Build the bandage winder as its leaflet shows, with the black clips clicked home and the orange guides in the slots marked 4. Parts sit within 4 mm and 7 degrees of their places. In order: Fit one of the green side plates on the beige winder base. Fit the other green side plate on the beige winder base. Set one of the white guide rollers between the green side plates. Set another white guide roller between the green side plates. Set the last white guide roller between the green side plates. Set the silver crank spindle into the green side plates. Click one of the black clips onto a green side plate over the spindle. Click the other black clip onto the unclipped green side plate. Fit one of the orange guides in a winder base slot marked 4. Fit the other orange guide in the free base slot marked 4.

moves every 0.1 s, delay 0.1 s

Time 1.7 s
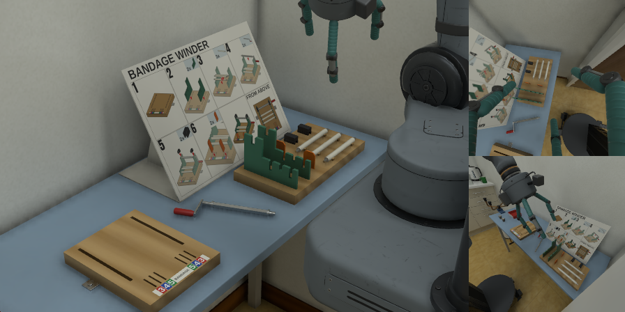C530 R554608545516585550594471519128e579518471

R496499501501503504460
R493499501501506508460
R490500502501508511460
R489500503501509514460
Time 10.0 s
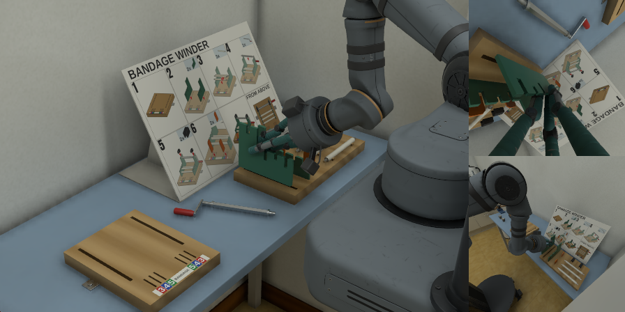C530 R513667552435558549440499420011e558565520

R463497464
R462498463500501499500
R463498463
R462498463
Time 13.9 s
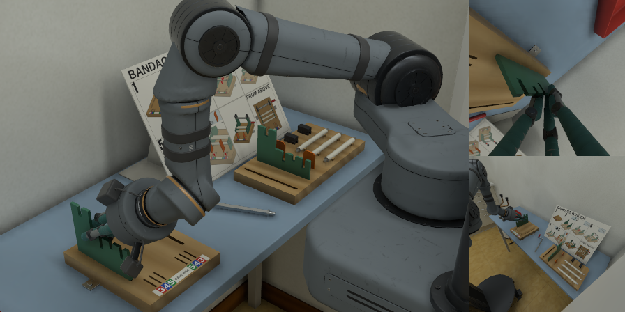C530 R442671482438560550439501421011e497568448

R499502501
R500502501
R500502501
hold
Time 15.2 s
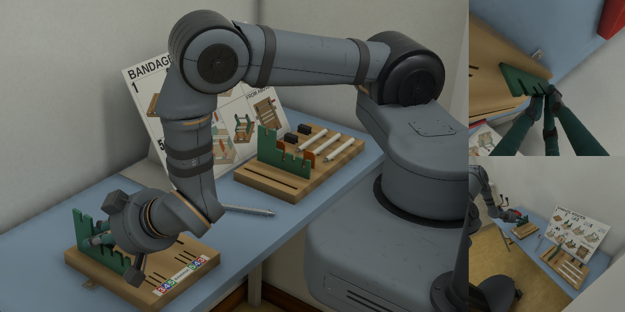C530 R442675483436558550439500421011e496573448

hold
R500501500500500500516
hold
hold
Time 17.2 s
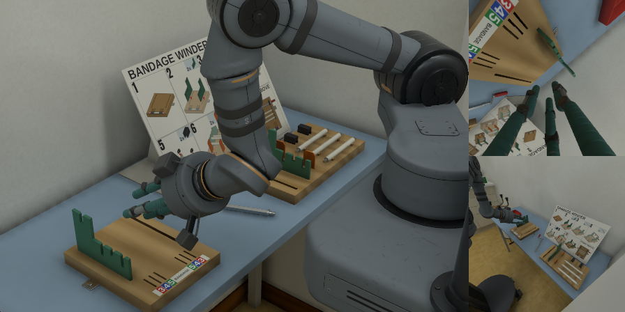C530 R467661492435558549439500421033e511559457

R538497538e527500541
R538498538e536498544
R539497537
R538497537
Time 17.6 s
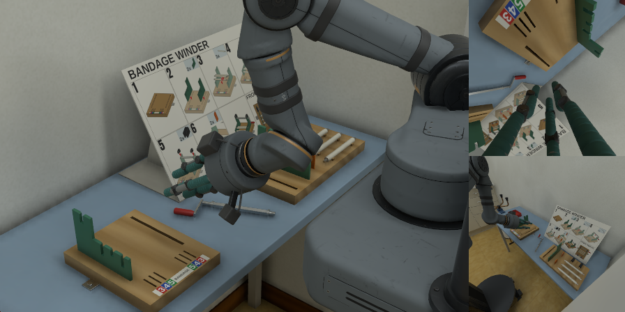C530 R483659509435558550439500421032e524558475

R537499538e542498546
R537498539
R540496538
R538497537500499500500
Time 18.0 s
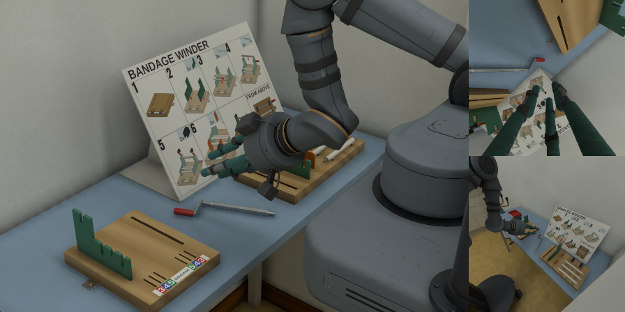C530 R500659524436558550439500421033e541557494

R537498538
R538497538
R539497537
R538498537
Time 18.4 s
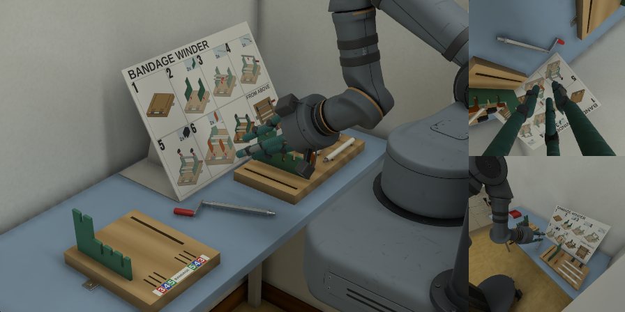C530 R516657541435558549439500420033e562556511

R537500537
R534502534
R529503529
R520503520
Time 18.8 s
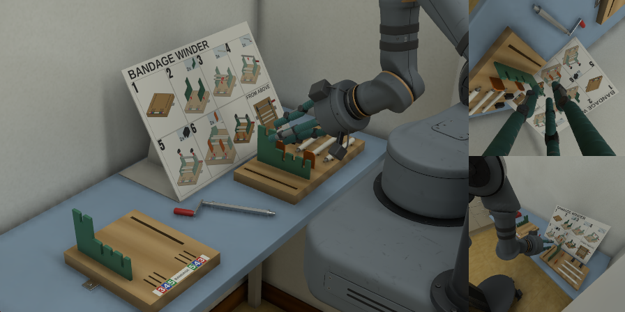C530 R532658556435558549440500420032e581556520

R512503511
R506502505
R503501503
Re500501509
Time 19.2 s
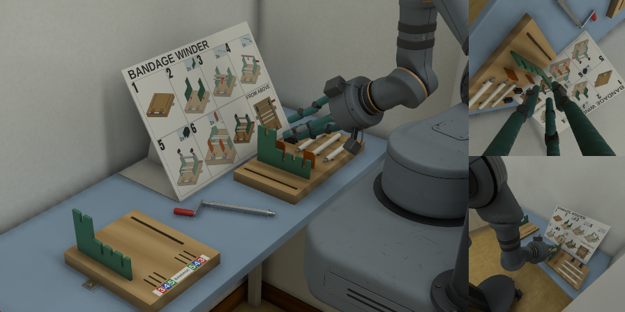C530 R536659560435558549440500420033e585557521

hold
hold
hold
hold
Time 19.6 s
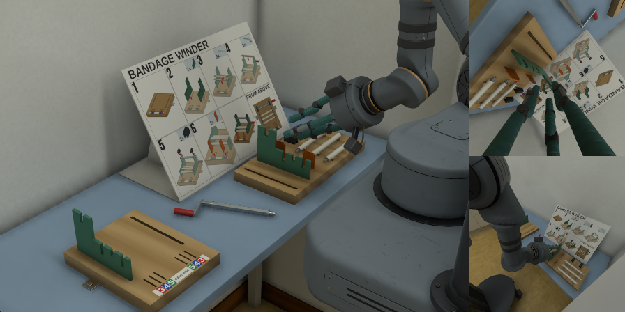C530 R537659561435558549440500420032e585557522

hold
hold
R497504501
R494509503
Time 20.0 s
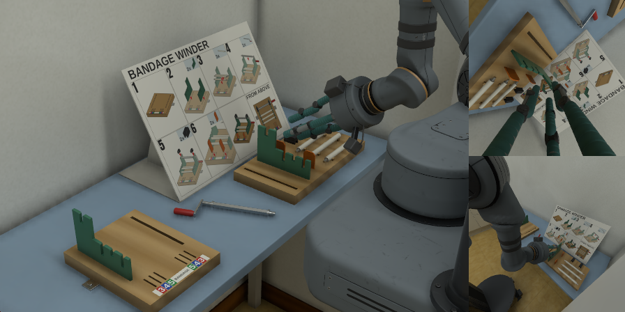C530 R536659561435558549440500420032e584558522

R489516507
R486522511
R485525512
R486524510
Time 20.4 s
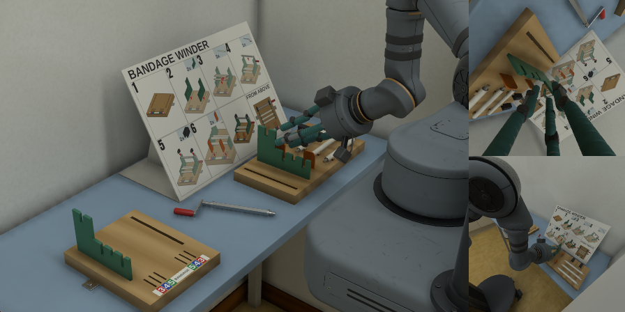C530 R530669565435558549440500420032e579566527

R490518508
R493511505
R495508503
R496506503500500500500
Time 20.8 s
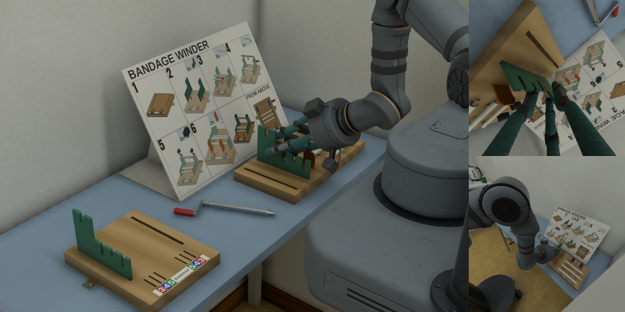C530 R527674567435558549440500420033e575572529

R498504502
hold
hold
R500500500500500500467
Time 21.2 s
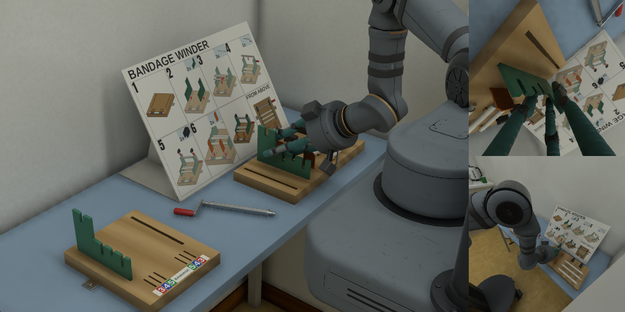C530 R527675568435558549440500420033e575573529

R500500500
hold
hold
hold
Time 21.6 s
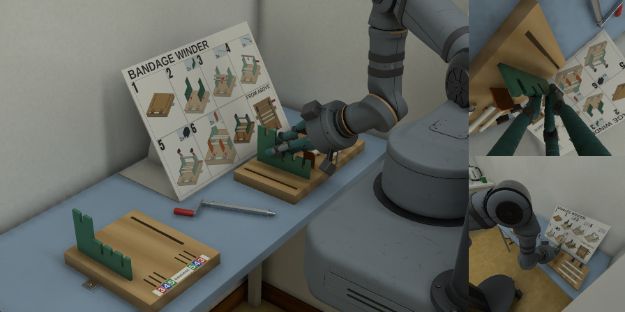C530 R527675568435558549440500420013e575573529

hold
hold
hold
hold
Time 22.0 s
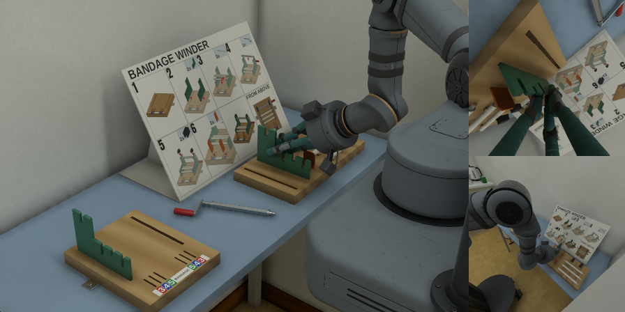C530 R527675568435558549440500420012e575573529

hold
hold
hold
R500496499
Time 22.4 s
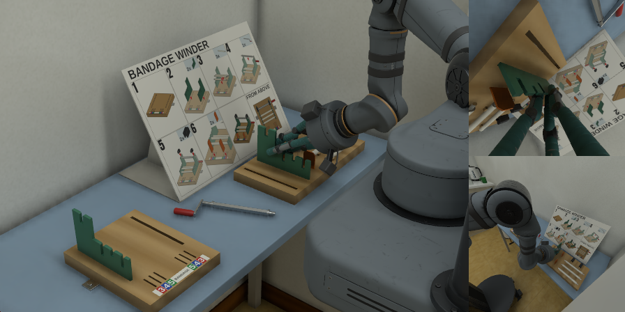C530 R527675568435558549440500420011e575573529

R500492499
R499486500
R498483499
R492484493
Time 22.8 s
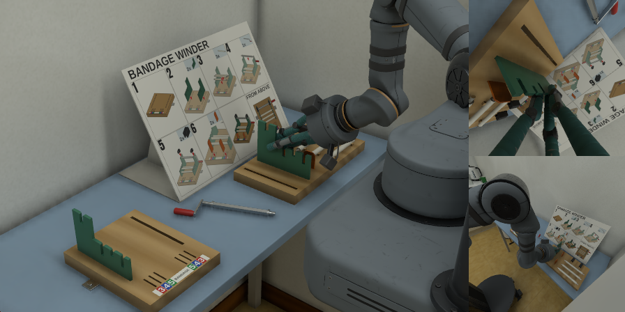C530 R526670568435558549440500420011e575568528

R485487486
R474491477
R466495469
R461497465500501500500
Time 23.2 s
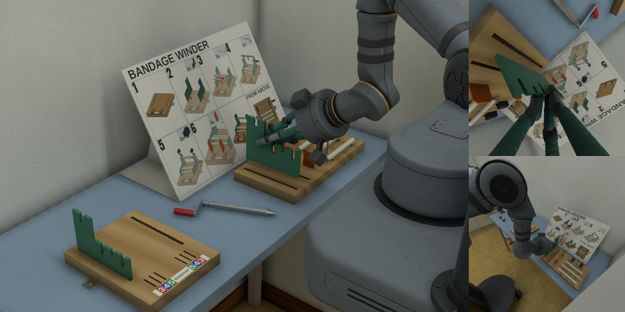C530 R516666558435558549440500420011e563564523

R460498464
R460498463499500499500
R461499463
R461499463
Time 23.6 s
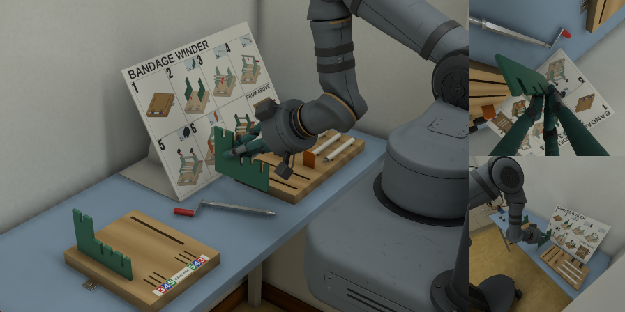C530 R497665541436559549439500421011e541563511

R460499463
R460499463
R460499463
R460500463500501499500
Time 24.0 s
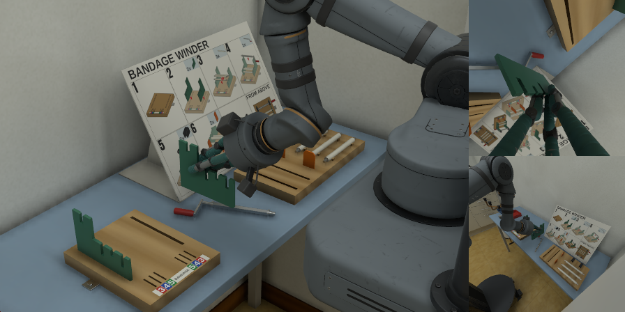C530 R480665525436559549439500421011e523562493

R461501464499501499500
R464502466
R469504470
R478504479
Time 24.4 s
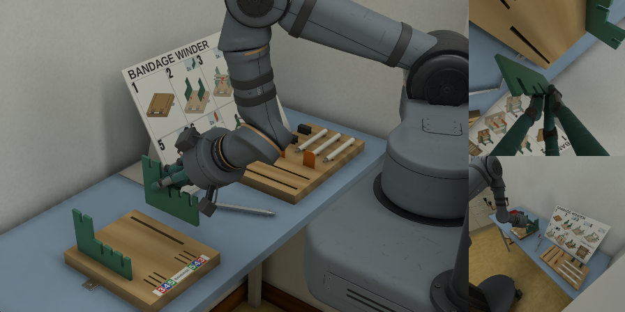C530 R466666512437560549438500421011e511562476

R488503489
R495502495
R497501497
hold
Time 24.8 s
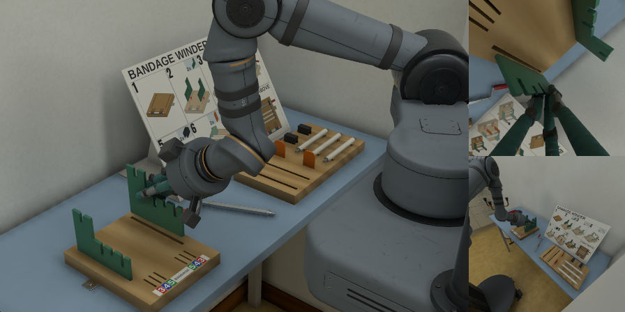C530 R463667509437560549439500421011e508564473

hold
hold
hold
hold
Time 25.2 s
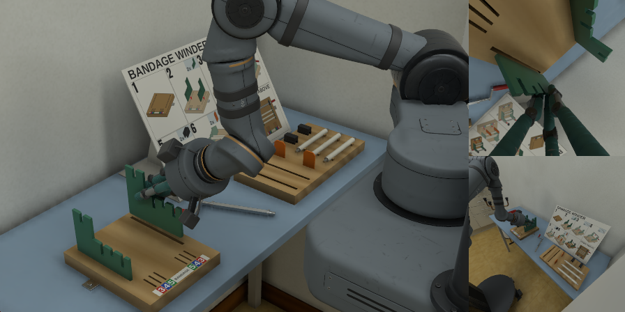C530 R462667509437560549439500421011e508564472

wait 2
R501502500500500499500
R501504500
R501505500
R501505500
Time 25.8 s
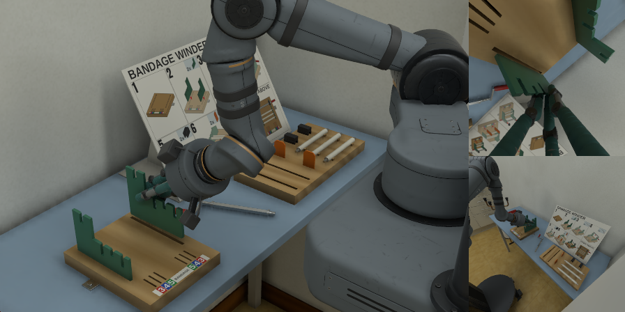C530 R463668509437561549439500421011e508565473

R501505500
R501505500
R500503499
R499501498
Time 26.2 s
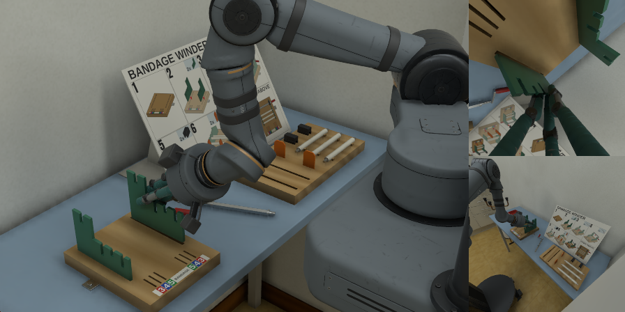C530 R463670509437560549439500421011e507567472

R498502497
R498502498500499499500
R498501500
R498502501
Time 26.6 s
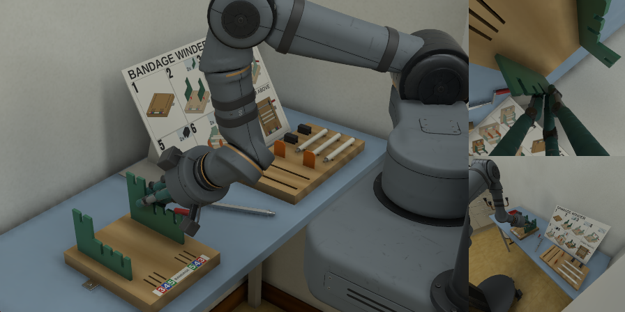C530 R463671508438561549439501421011e507567472

R499503501
R500503501
hold
hold
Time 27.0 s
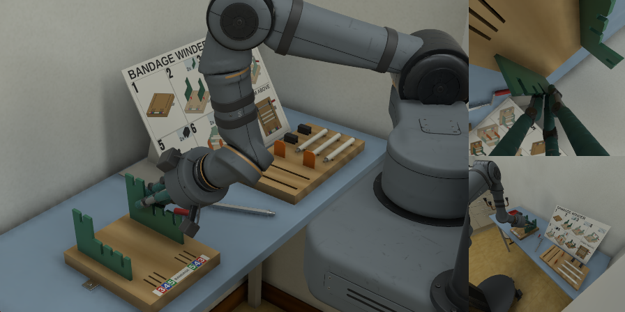C530 R462672509437561549439501421011e507568473

hold
R501502500501500501500
R502504499502500502500
R502506499
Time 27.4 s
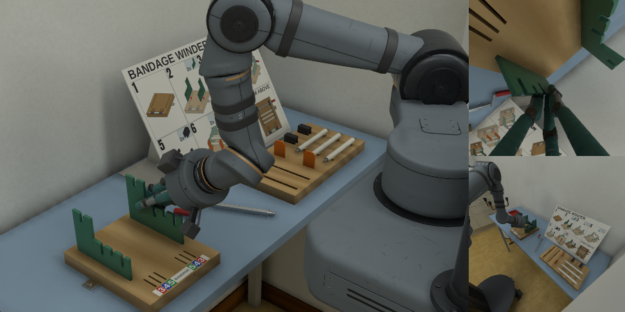C530 R463673509436559550439501421011e507570472

R501508500501500501500
hold
R501502500500500500500
hold
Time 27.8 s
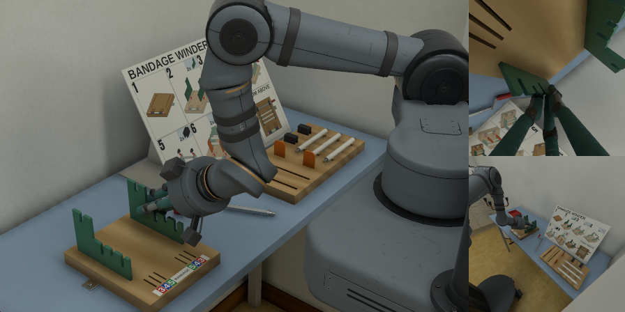C530 R463675509436558550439501421011e506573472

hold
R500500500500500500516
hold
hold
hold
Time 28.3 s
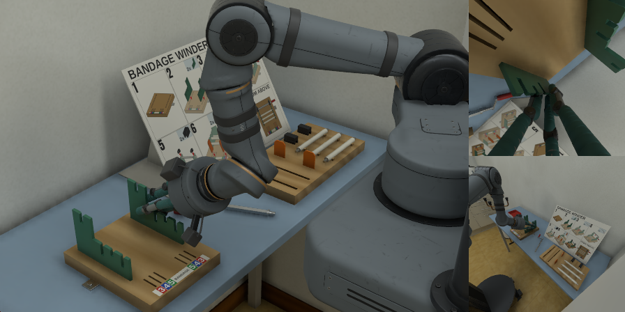C530 R463675509436558550439501421023e506573471

hold
hold
R503495498
R508489494
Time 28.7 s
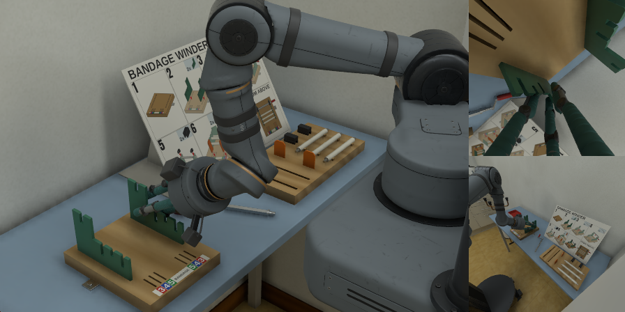C530 R463675509436558550439501421028e507572471

R515480490499500499500
R519475488499500498506
R519479493497500495500
R516487501495500491500
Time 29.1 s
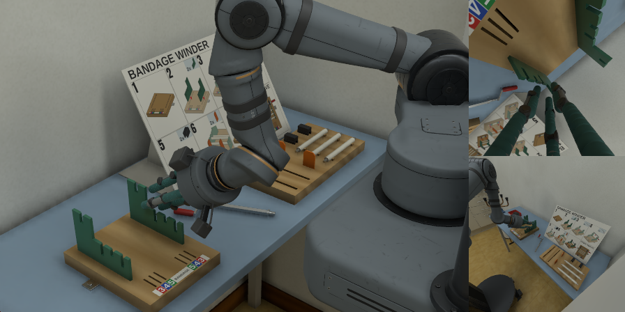C530 R470666504437560549439501421031e511561468

R514494508493500487500
R514499513492500484500e519467526
R516500517491500482500
R520499521491499482500
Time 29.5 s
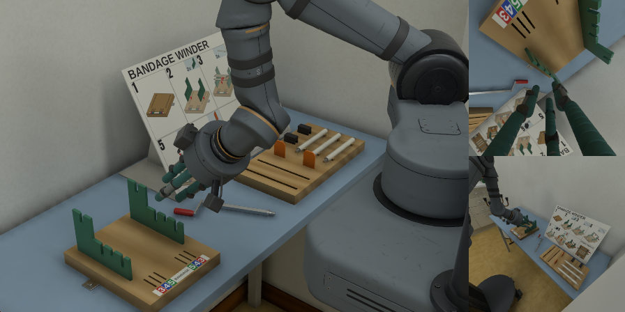C530 R476664508451576542440505420033e517547478

R524500526491497483500
R528502532491496483500
R534503537492496485500
R537503541494495488500
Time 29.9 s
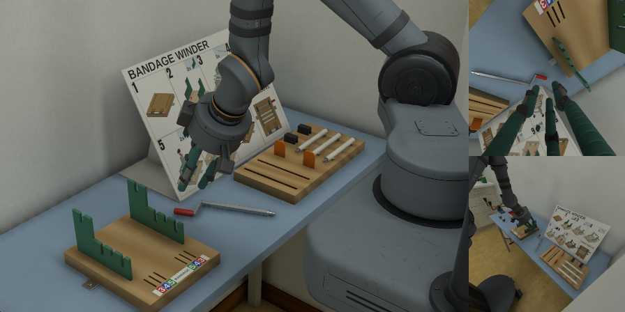C530 R487664520470591529445509417033e524539494

R538503543495494491500
R537503543496494492500
R537504543497493493500
R536504542497493494500
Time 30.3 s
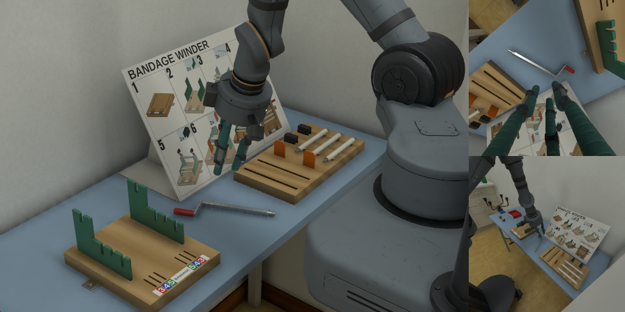C530 R503665538481596520454509411033e535540509

R537504543497493495500
R537503543497493495500
R536503543498493495500
R535503543498493495500
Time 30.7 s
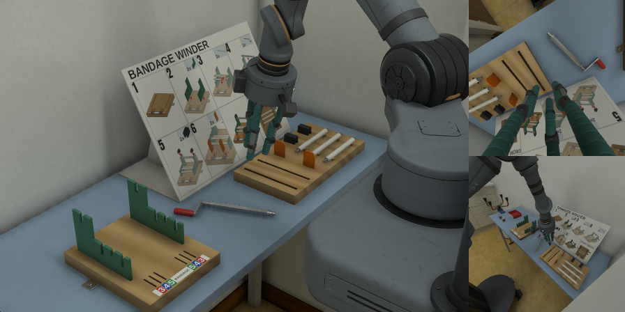C530 R519666557486598513465507407033e547546520

R536504543497493495500
R537504543497493495500
R536504542497493495500
R535505542497493495500
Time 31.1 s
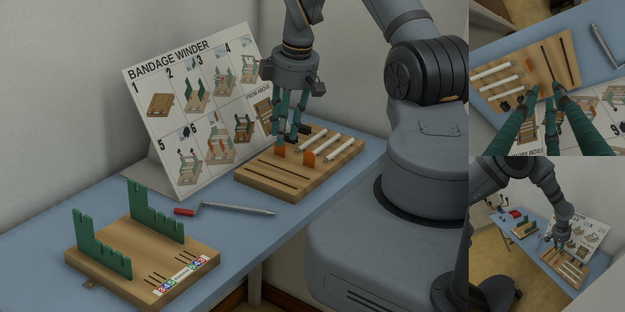C530 R535668575492600506476504403033e555556531

R532506540497493495500
R528506536497494495500
R520505526498496496500
R511503515500497498500
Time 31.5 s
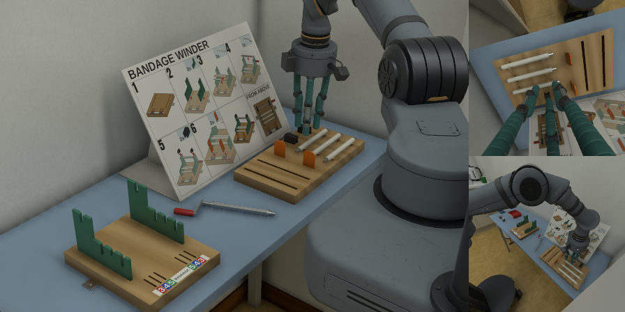C530 R548670591499600499486499401033e559572539

R504501508
R502500505
R501500502
hold
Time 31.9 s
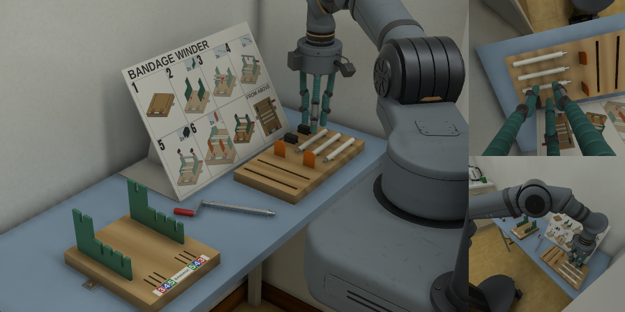C530 R550671594500600500488500401033e559575540

hold
hold
hold
R500504501
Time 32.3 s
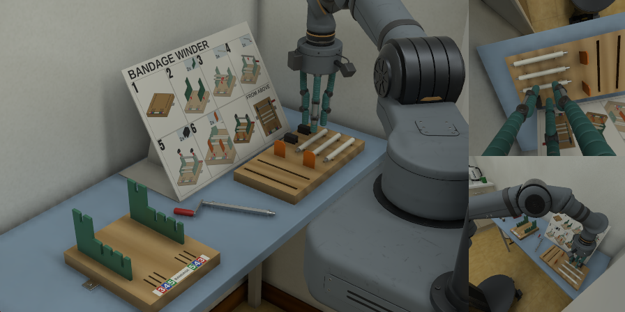C530 R551671594500600500488500401033e559575540

R500509501
R500516501500500499500
R500519501
R500518500
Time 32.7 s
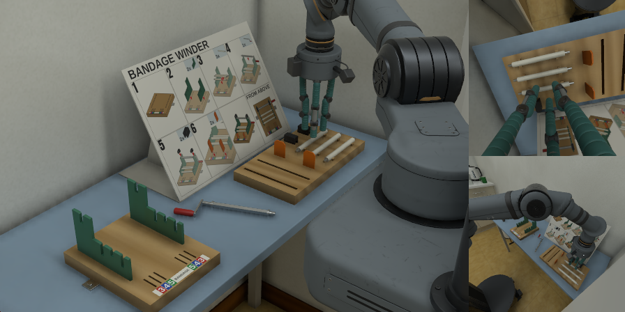C530 R551677594501600500488500401033e558580541

R501513500
R500509500
R500507500500500500500
R499504501
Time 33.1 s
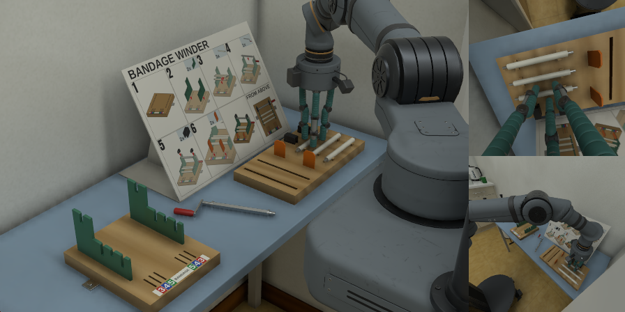C530 R551681594501600500487500401033e558583541

hold
hold
R501500500500500500466
hold
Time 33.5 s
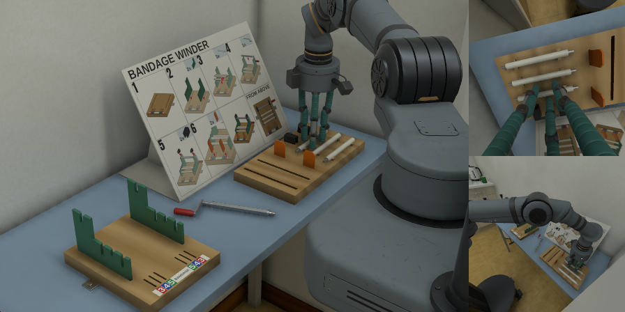C530 R551682594501600500487500401032e558584542

hold
hold
hold
hold
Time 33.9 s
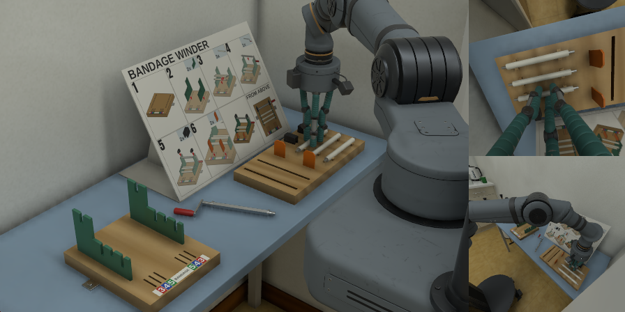C530 R551682594501600500487500401020e558584542

hold
hold
hold
hold
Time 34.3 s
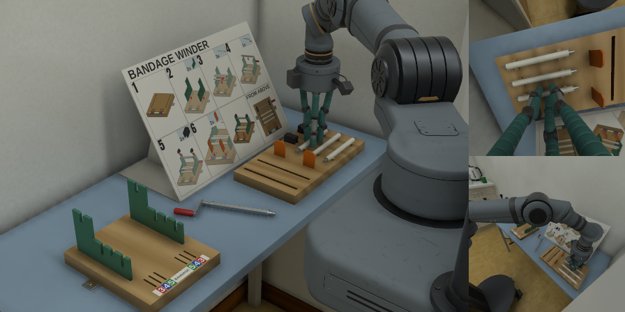C530 R551682594501600500487500401019e558584542

R500495500
R499489499
R494480493
R488474486
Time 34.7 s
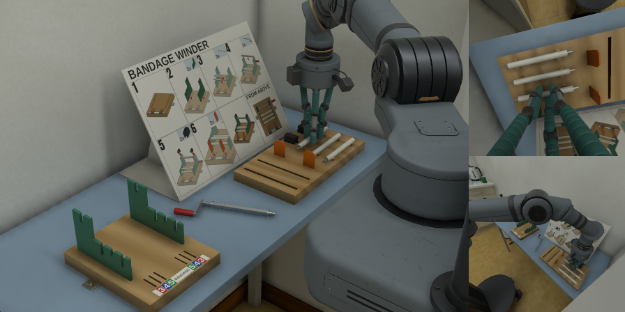C530 R550677593501600500488500401019e558578541

R479473476
R472477467
R467482462
R465487459
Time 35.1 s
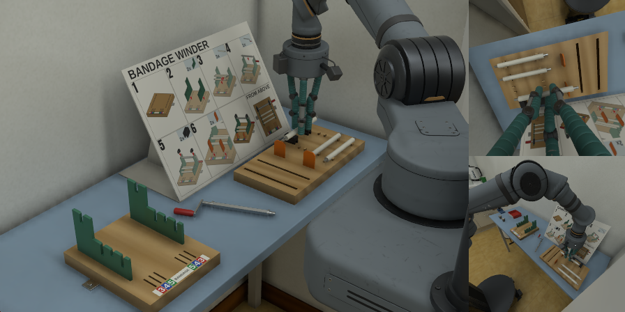C530 R539667581501600501487501401019e552560534

R464491458
R464493458
R464494459
R464493459
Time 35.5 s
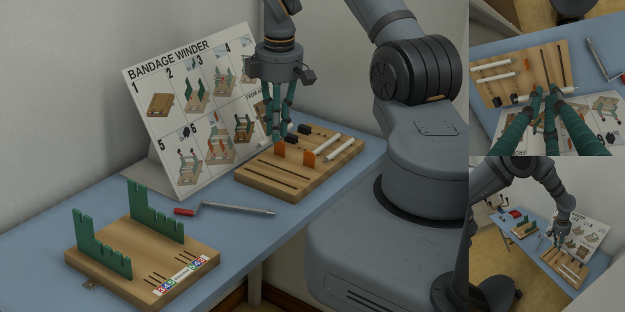C530 R523664563501600500487501401019e542550524

R464493459
R464493459499501500500
R464493459e480490476
R464493458
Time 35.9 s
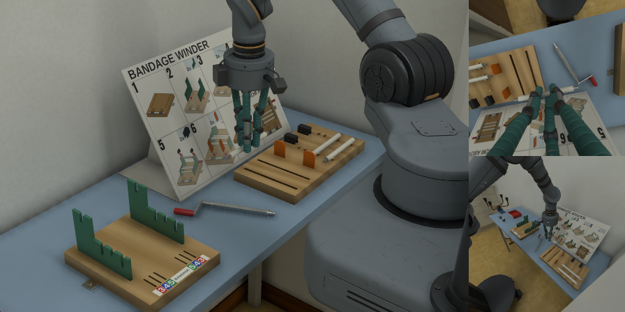C530 R507661546501600500487500401019e532544514

R465493459
R463493459
R463494459
R464493459
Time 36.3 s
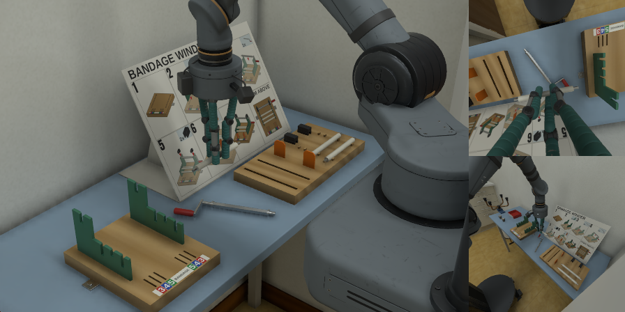C530 R492658528501600500486500401019e522540503

R464493459
R464493459
R464495458
R464497459
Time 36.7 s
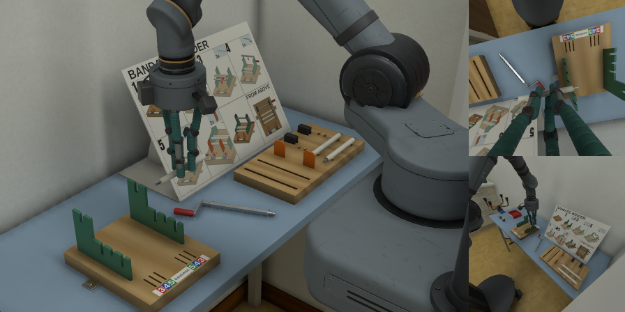C530 R476655510501600500486500401019e511539491

R465505460
R466513462
R471522467
R477526474
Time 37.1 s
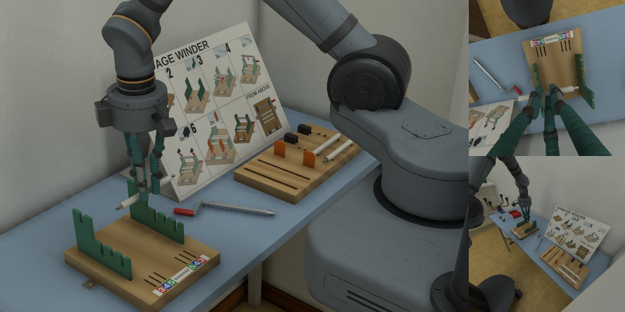C530 R462660494502600500487500401019e499543482

R486521485
R493513493
R498507497
R499504498500500501500
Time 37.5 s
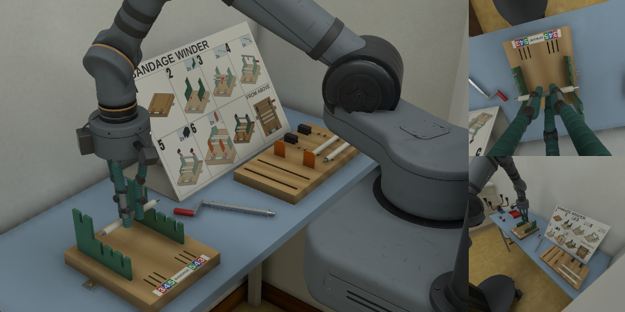C530 R458667490501600500487500401019e493548480

hold
hold
hold
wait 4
R500506500
